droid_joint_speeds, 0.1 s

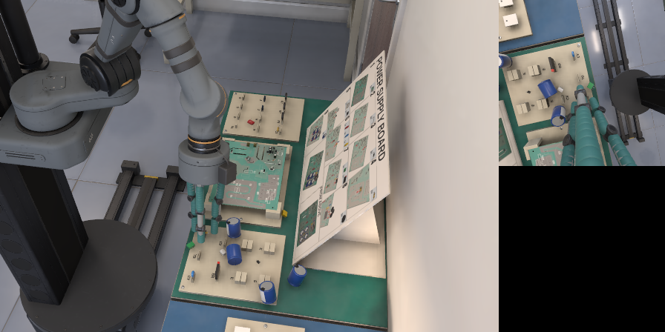R joints -21 54 23 125 -44 30 51, 456 -196 839, 0 -31 -95, -86 -48 15, 32. Torso joints 669. Base. Camera 655 -861 1775, -10 67 -73, 99 15 0

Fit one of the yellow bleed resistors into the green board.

[-0.01, -0.03, 0.08, -0.08, -0.03, 0.08, 0.05, 0.75, 0.000, 0.000, 0.000, 0.00]
